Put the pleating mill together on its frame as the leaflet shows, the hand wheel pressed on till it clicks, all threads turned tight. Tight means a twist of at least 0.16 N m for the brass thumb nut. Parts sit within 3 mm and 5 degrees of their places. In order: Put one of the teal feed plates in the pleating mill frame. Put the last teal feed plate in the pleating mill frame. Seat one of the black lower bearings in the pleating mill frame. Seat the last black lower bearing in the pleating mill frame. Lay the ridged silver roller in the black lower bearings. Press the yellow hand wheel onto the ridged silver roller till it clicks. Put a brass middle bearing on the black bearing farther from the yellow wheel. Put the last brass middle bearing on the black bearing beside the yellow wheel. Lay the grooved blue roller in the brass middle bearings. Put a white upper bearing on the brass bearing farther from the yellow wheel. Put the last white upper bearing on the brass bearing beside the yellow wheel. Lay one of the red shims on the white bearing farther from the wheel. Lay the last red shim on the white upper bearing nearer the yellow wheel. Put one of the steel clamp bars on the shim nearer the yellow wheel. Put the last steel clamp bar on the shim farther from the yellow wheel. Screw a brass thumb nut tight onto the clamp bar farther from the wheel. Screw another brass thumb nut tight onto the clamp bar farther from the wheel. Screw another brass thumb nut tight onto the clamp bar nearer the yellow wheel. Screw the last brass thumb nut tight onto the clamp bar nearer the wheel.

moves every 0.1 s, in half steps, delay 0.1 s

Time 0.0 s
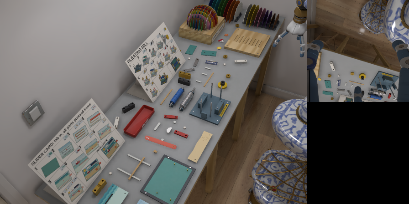C547 R659747565500600500433500426142t500418647i571541647m429541647e689678490

hold
R500494500
R500482500e500482500
R500466500e500464500
R500454500e500456500
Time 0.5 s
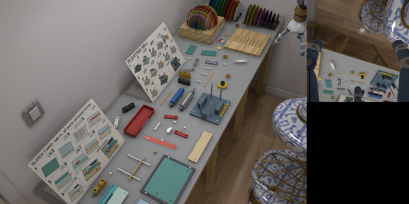C547 R658745565500600500433500426142t500418647i571541647m429541647e689677490

R500448500e500458500
R500452500e500458500
R500456500e500458500
R500460500e500458500
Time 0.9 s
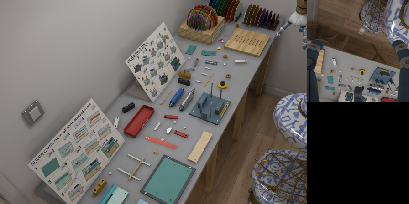C547 R659734565500600500433500426142t500418647i571541647m429541647e689667490

R500464500e500458500
R500476500e498462502
hold
hold
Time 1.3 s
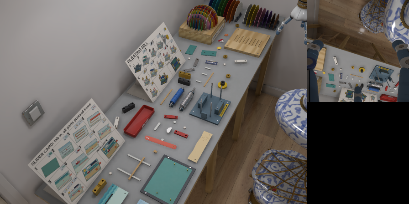C547 R658728565500600500433500426142t500418647i571541647m429541647e689659490

hold
hold
hold
B501499501
B506496503
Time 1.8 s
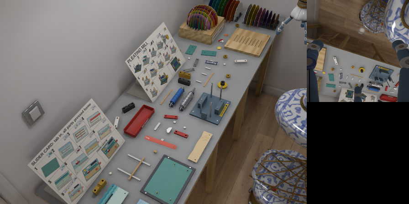C547 R658728565500600500433500426142t500418647i571541647m429541647e689658490

B514492506
B522487509
B529483513
B536479516
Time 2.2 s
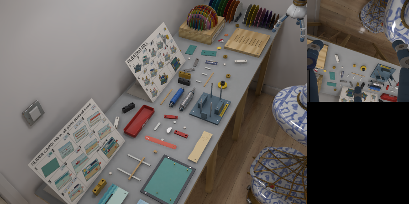C547 R654728572500600500434500424142t500418647i571541647m429541647e687658496

B541476518
B544474520
B546473521
B547473520
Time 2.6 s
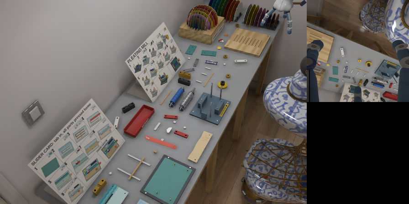C547 R643728590500600500439500421142t500418647i571541647m429541647e680658514

B545473520
B542475519
B538478517
B533481514
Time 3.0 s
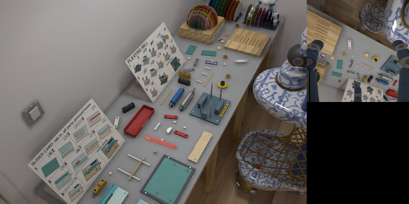C547 R630728608500600500444500417142t500418647i571541647m429541647e671658535

B526485511
B517489508
B509494504
hold
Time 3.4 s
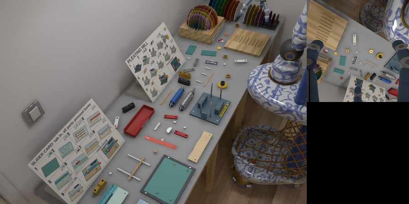C547 R623728617500600500446500416142t500418647i571541647m429541647e665658547

hold
hold
hold
hold
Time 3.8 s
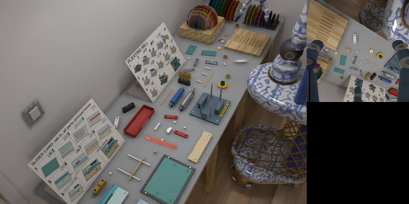C547 R622728617500600500446500416142t500418647i571541647m429541647e665658548

R496502502
R481520511500498500500t500506500i495497500m505497500
R462542524500496500500t500512500i490494500m510494500
R444562534500494500500t500511500i490494500m510494500
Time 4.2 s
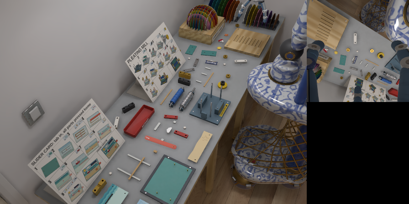C547 R620731619500600500447500415139t500422647i567539647m433539647e663658549

R433574542500492500500t500509499i491495499m509495499
R427582543500490500500t500506500i491495500m509495500
R427584545502490502500t500505500i490495500m510495500
R429584545502490502500t500506500i490494500m510494500
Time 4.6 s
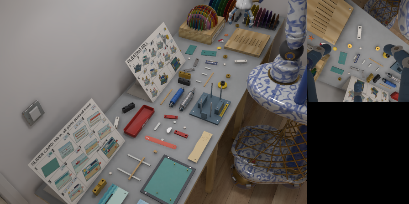C547 R605747628501600499453500412112t500434647i555532647m445532647e643658558

R429584543502488502500t500507500i490494500m510494500
R429586543502488502500t500508500i496498500m504498500
R429588543502488502500t500508500i496498500m504498500
R431588543502488502500t500508500i497498500m503498500
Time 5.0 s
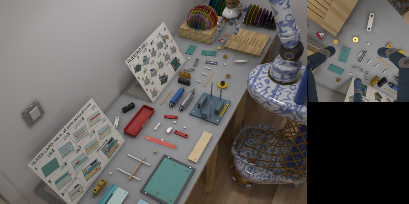C547 R590765637501600499460499408092t500443647i545526647m455526647e621665570

R431590541502490502500t500499500i495497500m505497500
R433592540502490502500t500512499i479488496m521488496
R437594538502490502500t500502500i500500499m500500499
R448594533502492504500t500504500i501500500m499500500e449568543
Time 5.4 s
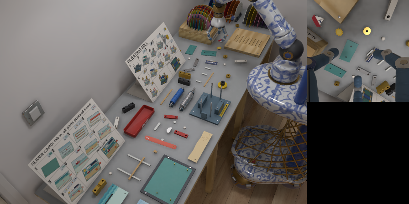C547 R576785646501600499468499405066t500452647i533519645m467519645e606679582

R460592523502494504500t500498500i510506501m490506501
R477578512
R492560505
R498532500
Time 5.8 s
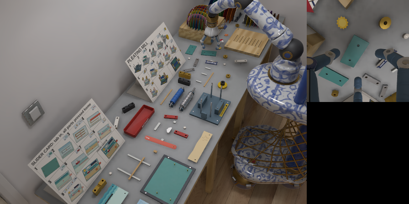C547 R569803651501600499472499404080t500452647i541524646m459524646e597692591

hold
R500500500
hold
R500498500
R500484500
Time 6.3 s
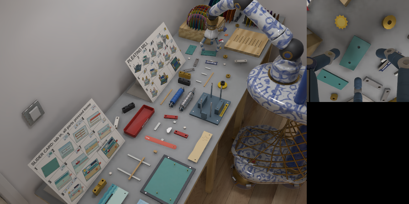C547 R569806651500600500472500404081t500451646i542524646m458525646e596694592

R500470500
R500466500
R500468500
R500480500
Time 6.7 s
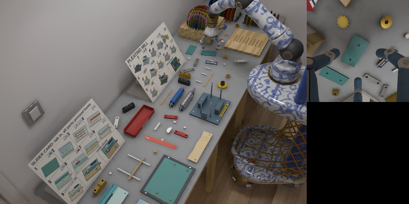C547 R568801651500600500472500404081t500451646i542525646m458525646e598692591

R502492500
hold
R500500500
Rt500499500
Rt500495502i505502502m495502502
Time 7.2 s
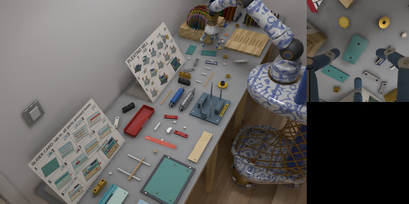C547 R569799651500600500472500404081t500451646i542525646m458525646e598690590

Rt500484503i514508503m486508503
Rt500477501i522513501m478513501
Rt500475498i522513498m478513498
Ri515509498m485509498
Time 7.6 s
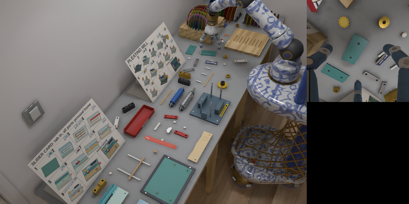C547 R568799651500600500472500404122t500431649i560535649m440535649e598690590

Rt500491498
hold
hold
R504498500500516500500t500505501i498498500m502498500
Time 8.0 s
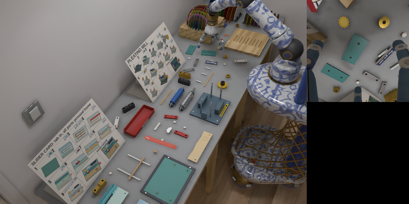C547 R569799651500600500472500404142t500418646i571541647m429541647e598690590

R506498502500534500500t500514500i493496499m507496499
R506500502500548500500t500512500i490494499m510494499
R508500503500560498500t500509499i491495499m509495499e483508487
R508502503500566498500t500505500i490494500m510494500e481510485
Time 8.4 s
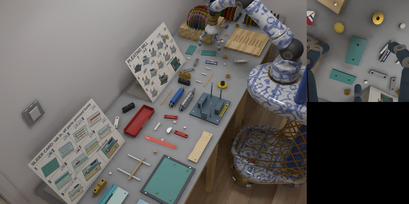C547 R570798651500600500446500416125t500431647i562536647m438536647e598691589

R506504502502566500500t500504500i489494500m510494500e483510487
R504504504502566500500t500504500i489494500m511494500
R504504502500564500500t500506500i490494500m510494500
R504506500500564500500t500507500i490494500m511494500
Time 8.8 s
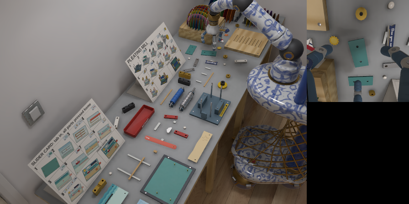C547 R571799652500600500412500452102t500437647i549529647m450529647e594693587

R502508500500566500500t500508500i490494499m511494499
R502508502500566498500t500508500i490494495m510494495
R502508502500564498500t500509500i496498499m504497499e481518489
R502506500500556500500t500509500i496498497m503498497e483516489
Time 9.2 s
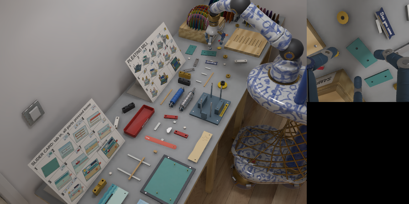C547 R571801652501600500400501498076t500447647i537521644m464521644e591695585

R500508500500544500500t500510497i498499498
R500524500500528500500t500503500i494497498m506497498
R500536500502512500500t500514498i483490494m517491494
R502526500t500504499i499499500m502499500
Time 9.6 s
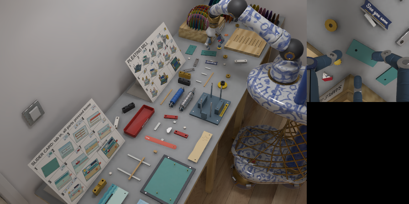C547 R571805652501600500404501527063t500456646i532519642m468519642e588699584

R502508500500500500500t500510497i493496497m507496497
Rt500496498i509505502m491505502
R500500500t500498500i502501500m498501500
R500502500t500495499i508505502m492505502
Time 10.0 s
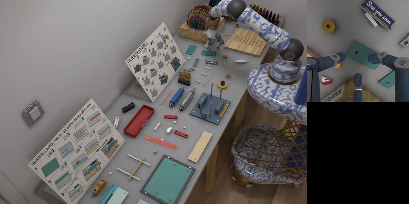C547 R572807652501600500404501527053t500463643i529517641m471517641e587701585

R498516498i505503501m495503501
R498532496500500502500
R498540498
R500538498
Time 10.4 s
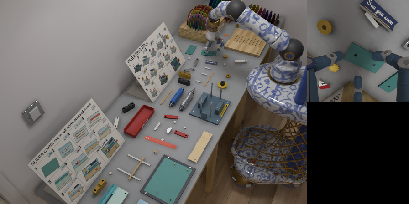C547 R571812651500600500404500527063t500460642i534520642m466520642e587702586

R500530500
R500522500
R500510500
hold
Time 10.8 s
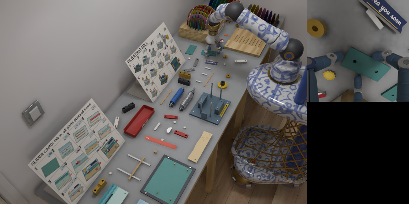C547 R571818651500600500404500527064t500460642i534520642m466520642e586706588

hold
R500500500
hold
R500502500
hold
R500502500
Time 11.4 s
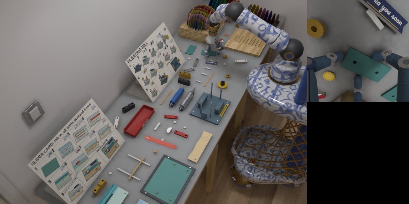C547 R571818651500600500404500527064t500460642i534520642m466520642e586706588

R500504500t500502498i498499497m502498497
R500506500t500506494i493496491m507496491
R500506500t500512492i496498498m503498498
Rt500505498i497498500m503498500
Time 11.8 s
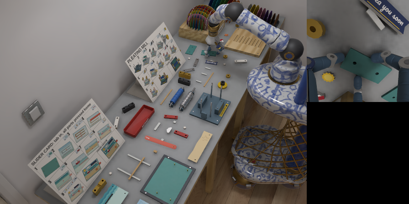C547 R571819651500600500404500527054t500465638i530517636m470517636e585707588

Rt500502501i495497501m505497501
R500502500t500498502i496498500m504498500
Ri496498499
Rm504499499
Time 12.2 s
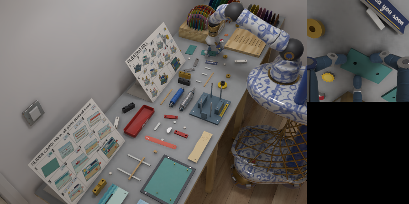C547 R571819651500600500404500527051t500467638i530516638m470516638e585707589

Rt500501500
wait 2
R500498500
R500492498500498500500
R500474498
R499454490500496500500i495499499m505498499
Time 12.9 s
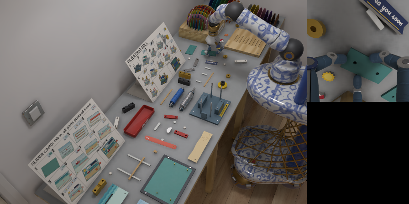C547 R571819651500600500404500527051t500468638i530516638m470516638e586706588

R491438459500486500500
R488444443500482500500m505498498
R492468463i495499498m505499498
hold
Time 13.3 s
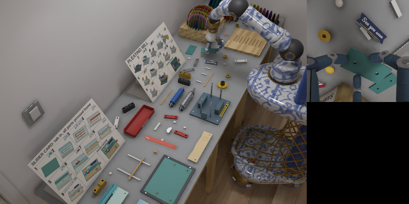C547 R569807643499600501402499518050t500468638i530516638m470515638e588696581

hold
R497476482500494500500
R491454459500486500500
R485442431500478500500
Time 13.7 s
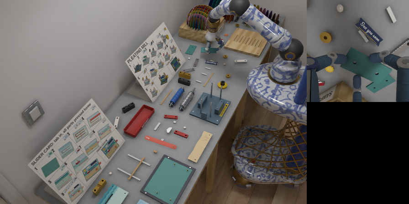C547 R569803641499600501401499515050t500468638i530516638m470515638e589694579

R478442406500472500500
R475446392500466500500
R474454386498462498500e531452424
R474460386498460498500e533460428
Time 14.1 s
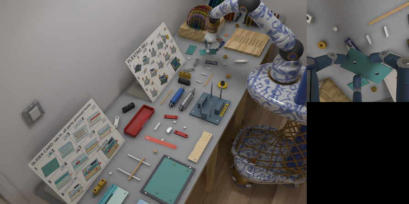C547 R565793624498600501400498496050t500468638i530516638m470515638e595681565

R472464384498458498500e538462436
R474466382498456498500e540466445
R472470380498454498500e540472449
R472474380498454500500e537478454
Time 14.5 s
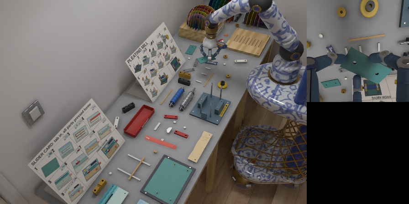C547 R558784596499600501408499462050t500468638i530516638m470515638e603672550

R472478382498456500500
R472482382498458498500
R472488380498460498500
R472498380498462500500
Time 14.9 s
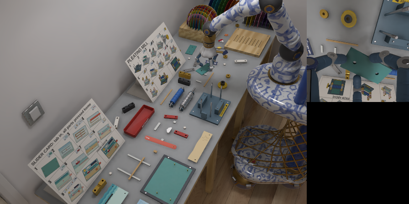C547 R552779570500600500425500434050t500468638i530516638m470515638e610668541

R474510384498464500500
R477532398498470500500e483518459
R481552419500476500500e470526462
R489566453500484500500e464528476
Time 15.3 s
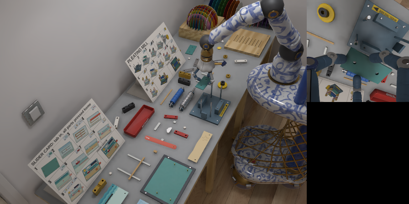C547 R546784546500600500443500418050t500468638i530516638m470515638e609670533

R497570486e461528489
R500568500498498502500e462528495
R500558502
R502534502
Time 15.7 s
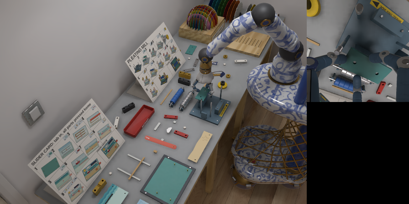C547 R545799542500600500448500415050t500468638i530516638m470515638e601677529

hold
hold
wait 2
R500502498
R498506496502500498500
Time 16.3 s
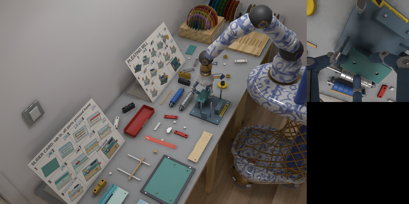C547 R545801542500600500448500415050t500468638i530516638m470515638e598678530

R498508494504500498500
R500508494504500498500
R500508496
R500508500
